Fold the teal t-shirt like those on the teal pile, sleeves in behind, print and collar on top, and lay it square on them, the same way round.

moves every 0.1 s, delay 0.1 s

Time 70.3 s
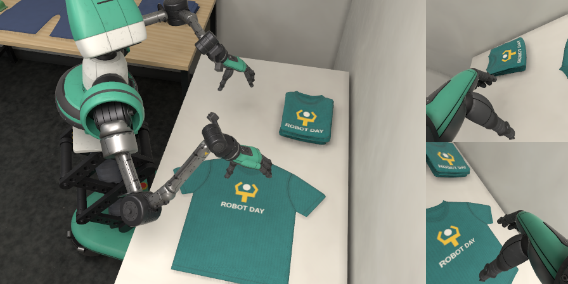C548 R519752446500600500598500520096t515488623i521606624m504606625r487607622l472604602e440764423 L517756548500600501402500479096t515512623i521394624m504394625r487393622l472396602e461723621

hold
B499498497
B497492490
B495483480
L499499496 B492475471
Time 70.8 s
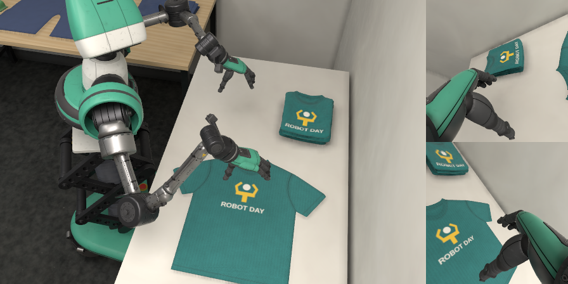C548 R517751442500600499598500518096t515488623i521606624m504606625r487607622l472604602e438764420 L517756544500600500402500481096t515512623i521394624m504394625r487393622l472396602e462723619

B489469462
B487463455
B486459450
B484456446
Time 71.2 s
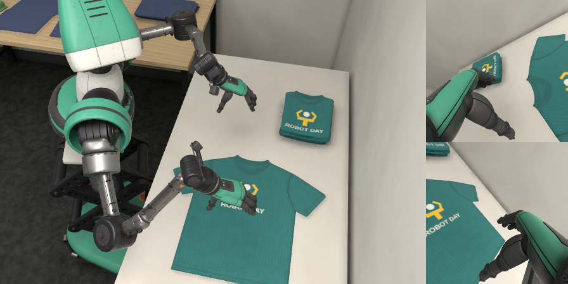C548 R503752412500600500600500506096t515488623i521606624m504606625r487607622l472604602e424764403 L515756514500600500400500493096t515512623i521394624m504394625r487393622l472396602e469724598

B483455444
B484455445
B485457448
B486460452
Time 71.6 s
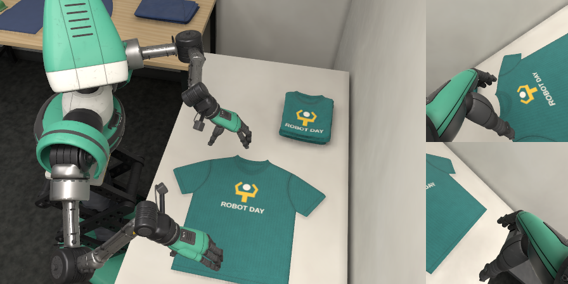C548 R478752375500600500599500490096t515488623i521606624m504606625r487607622l472604602e399764379 L506756473500600501400500509096t515512623i521394624m504394625r487393622l472396602e475723564

B488466458
B490472466
B493479475
B496487485
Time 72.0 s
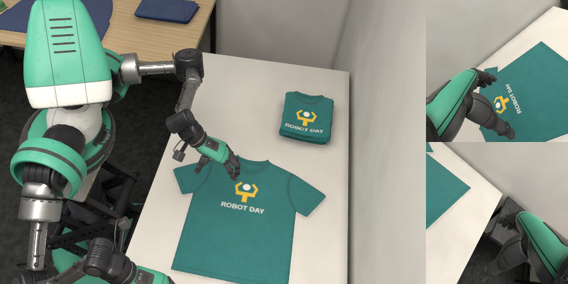C548 R456752352500600500598500478096t515488623i521606624m504606625r487607622l472604602e377764364 L496756446500600501402500520096t515512623i521394624m504394625r487393622l472396602e475723538

hold
hold
R501498503
hold
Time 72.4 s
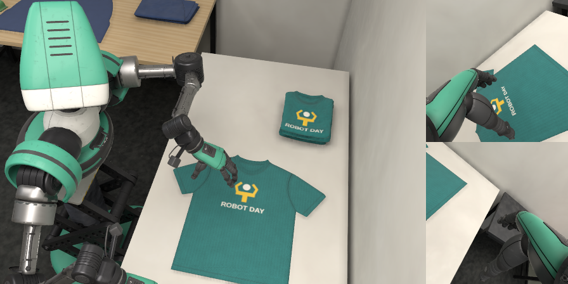C548 R453752349500600500597500477096t515488623i521606624m504606625r487607622l472604602e372764361 L495756443500600501402500522096t515512623i521394624m504394625r487393622l472396602e475723532

hold
hold
hold
hold
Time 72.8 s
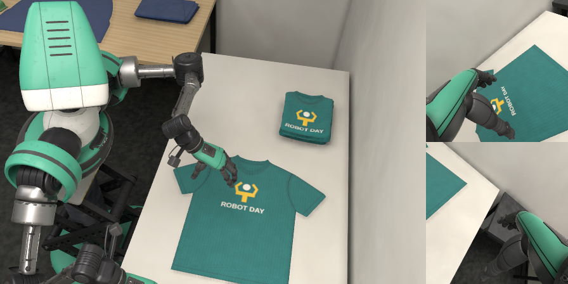C548 R453752349500600500597500477096t515488623i521606624m504606625r487607622l472604602e372764361 L494756442500600501402500522096t515512623i521394624m504394625r487393622l472396602e475723532

R505502511t500504501i500497501m500496500r500496500l500497502 L502502512t500497501i500503501m500504500r500504500l500503502
R510506520t500509501i500491501m500491500r500491500l500493504 L503504523t500491501i500509501m500510500r500510500l500507504
R513509528t500511501i500489501m500488500r500488500l500491504 L504506532t500488501i500511501m500512500r500512500l500509505
R516510532t500513500i500488500m500488500r500488500l501491504 L505508536t500488500i500512500m500512500r500512500l501509504
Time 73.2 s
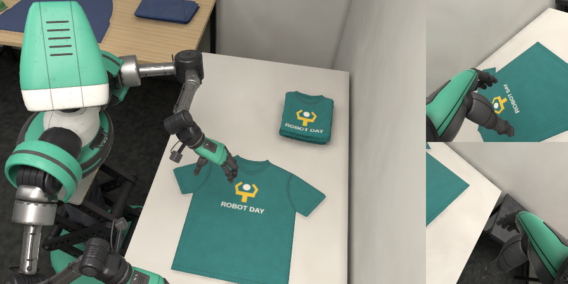C548 R456754355500600500597500477089t515495624i521598626m504600625r488600622l472599605e372764361 L496757449500600500402500522090t515506625i521401626m504401625r488401622l472400605e475725537

R517512535t500512500i500489500m500488500r500488500l501492503 L506511539t500489500i500511500m500512500r500512500l501510503
R518515536t500505500i500498500m500499500r500494500l500495502 L506513541t500496500i500502500m500502500r500506500l500505502e489506542
R518517537t500515500i500492500m500495500r500496500l500495501 L506514542t500484500i500508500m500505500r500504500l500504501e486505542
R518519537t500502500i500497500 L506516542t500497500i500503500m500503500e483508542
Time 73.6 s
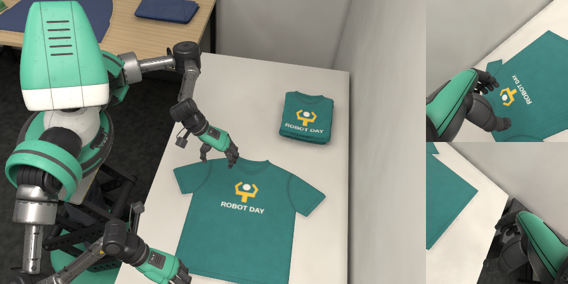C548 R464760369499600500597500477068t515507624i521589626m504590625r488588622l472590609e375763361 L499762466501600500403500522068t515494624i521411626m504411625r488413622l472410609e472728554

R518521536t500509500i500496500m500496500 L506519541t500491500i500505500e480509540
R517523535t500495500i500501500 L506521539500500500500t500505500i500499500m500501500
R515525532 L506523535
R514527529 L505525532
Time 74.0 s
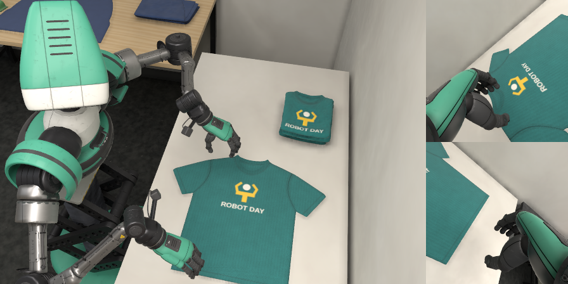C548 R473771386499600499597500477060t515510625i521585626m504586625r488586622l473587609e382765362 L502772485500600500403500522060t515490625i521415626m504415625r488414622l473412609e462733575

R513528525 L504525528
R511529522 L503526525
R509529519 L503527520
R507529515 L503528517
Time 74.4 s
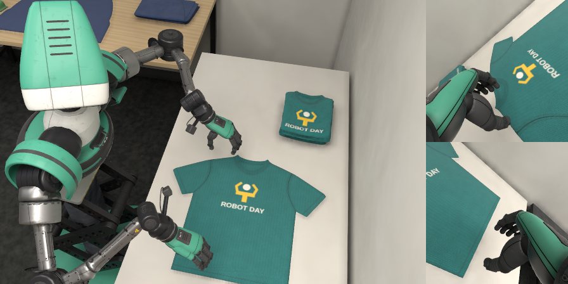C548 R478781395500600500597500477062t515509625i521585626m504586625r488586622l473587609e385769365 L504782495500600500403500522062t515492625i521415626m504415625r488414622l473412609e456735582

R505528511 L502528513
R503527508 L501527509
R502525506 L501525506499500500500
R502524504 L501523504e497503502
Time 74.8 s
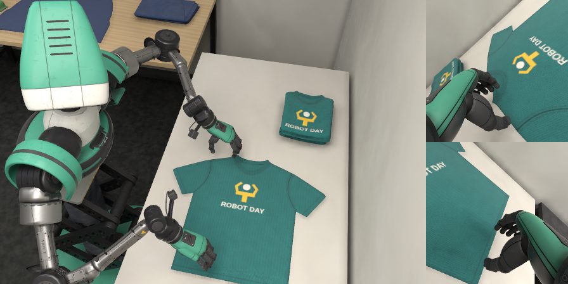C548 R480794399500600500597500477062t515508625i521585626m504586625r488586622l473587609e385774369 L505794500500600500403500523062t515492625i521415626m504415625r488414622l473412609e452738586

R501520502 L500519503
R500516501 L500515501
R500509500 L500509500
R500503500 L500503500
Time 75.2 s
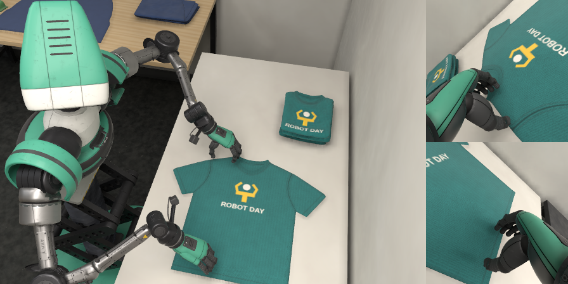C548 R481802400500600500597500477062t515508625i521585626m504586625r488586622l473587609e383776370 L505802501500600500403500523062t515492625i521415626m504415625r488414622l473412609e451740587

hold
hold
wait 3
R499499499 L500499499
hold
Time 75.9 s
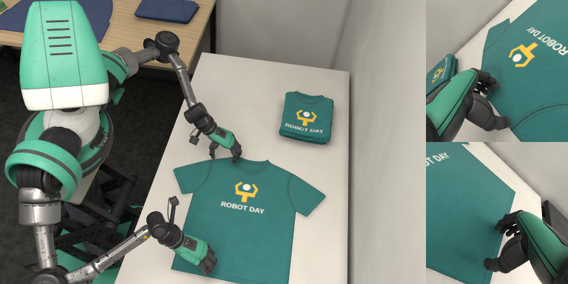C548 R481802400500600500597500477062t515508625i521585626m504586625r488586622l473587609e383777370 L505802501500600500403500523062t515492625i521415626m504415625r488414622l473412609e451740587

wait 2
R500501500 L499501500
R500504499500499500500 L499504499
R500507498 L499507498
R500507498 L500507498
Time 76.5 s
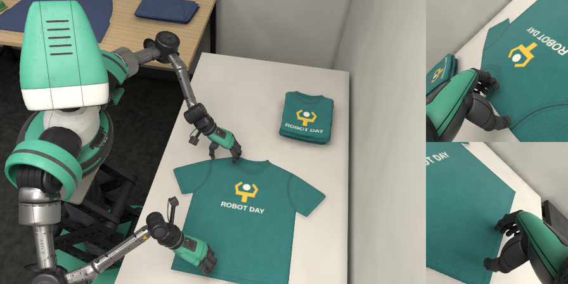C548 R481803400500600500597500477062t515508625i521585626m504586625r488586622l473587609e382776370 L505803500500600500403500523062t515492625i521415626m504415625r488414622l473412609e451741586

R500507498 L500506498
R500507498 L500507499
R500506499501500500500 L499507499
R500505500 L499505500501500500500
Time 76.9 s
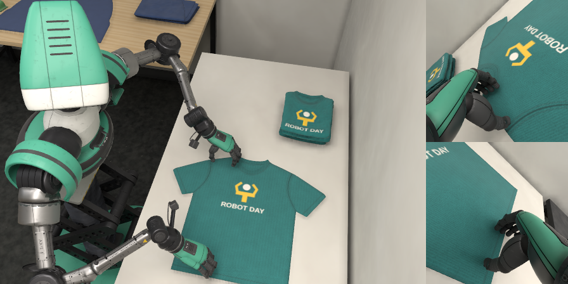C548 R481806398500600500597500477062t515508625i521585626m504586625r488586622l473587609e381777370 L505806500500600500403500523062t515492625i521415626m504415625r488414622l473412609e452742585

R500503500 L500503500
R500503500 L500503500
R500503500 L500503500
R499503500 L500503500
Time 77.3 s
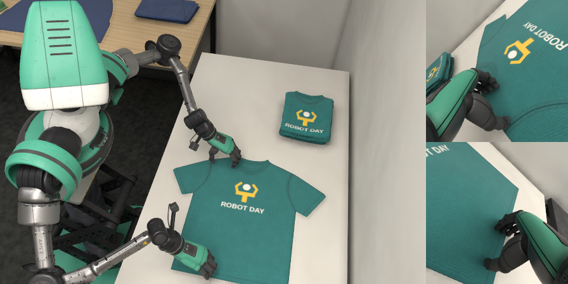C548 R481808398500600501597500477062t515508625i521585626m504586625r488586622l473587609e380777371 L505808500500600501403500523062t515492625i521415626m504415625r488414622l473412609e452743585

R499503500 L500503500
L500503500
R500504500 L500504500
hold
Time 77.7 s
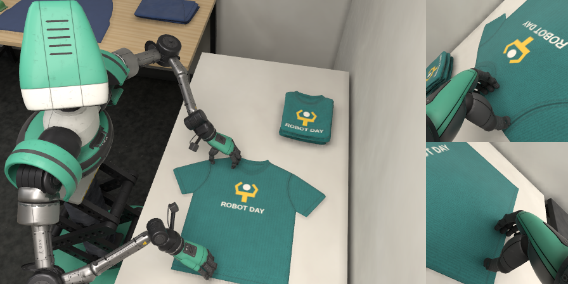C548 R481808398500600500597500477062t515508625i521585626m504586625r488586622l473587609e380777371 L505809500500600500403500523062t515492625i521415626m504415625r488414622l473412609e452743585

hold
Lt500499500
Ri500500499
hold
Rm500499501
R500503500t500505500i500494501m500495501r500495500l500494500 Lt500495500i500504500m500505501r500505500l500505500
Rm500495500 Lm500505500
Rm500495500r500495500l500495500 Li500504500m500505500r500505500l500504500
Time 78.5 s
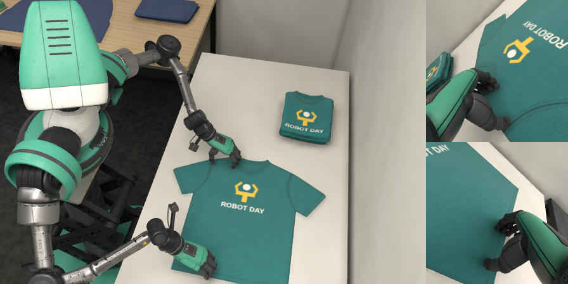C548 R481808398500600500597500477061t515509625i521584625m504585625r488585622l473586609e380777371 L505809500501600500403501523061t515492625i521416626m504416625r488415622l473414609e452744585

Rt500504500i500495500m500495500r500495500l500495500 Lt500496500i500505500m500505500r500505500l500504500
Rt500504500i500495500m500495500r500495500l500494500 Lt500496500i500505500m500505500r500505500l500505500
Rt500504500i500495500m500495500r500495500l500494500 Lt500496500i500505500m500505500r500505500
Rt500505500i500494500m500495500r500495500l500495500 Lt500495500i500505500m500505500r500505500l500504500
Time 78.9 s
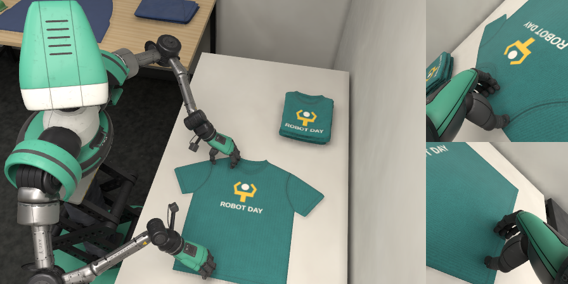C548 R481808398500600500597500477051t515513625i521578626m504579625r488578622l473578609e380777371 L505809499501600500403501523052t515488625i521421626m504422625r488422622l473420609e452744585

Ri500494500m500495500r500495500l500495500 Li500505500m500505500r500505500l500505500
Rt500505500i500494500m500495500r500495500l500495500 Lt500495500i500505500m500505500r500505500
Rt500505500i500493500m500495500r500495500l500495500 Lt500495500i500506500m500505500r500505500l500505500
Rt500505500i500493500m500496501r500495500l500495500 Lt500495500i500506500m500505500r500505500l500505500
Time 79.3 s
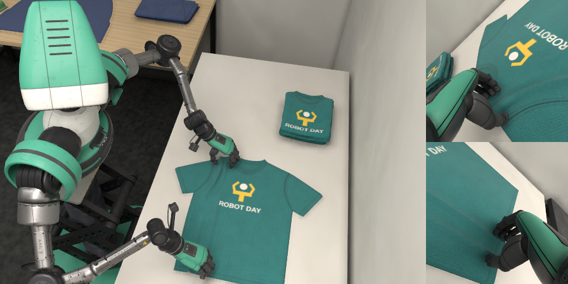C548 R481808399500600500597500477041t515516625i521572626m504573625r488572622l472571609e380777371 L505809499501600500403501523043t515484625i521426626m504427625r488428622l473426609e452744585

Rt500506500i500493500m500496501r500495500l500495500 Lt500495500i500506500m500505500r500505500l500505500
Rt500506500i500493500m500495500r500495500l500495500 Lt500494500i500506500m500505500r500505500l500505500
Rt500506500i500493500m500494500r500495500l500495500 Lt500494500i500506500m500505500r500505500l500505500
Rt500506500i500492500m500495500r500495500l500495500 Lt500494500i500506500m500505500r500505500l500505500
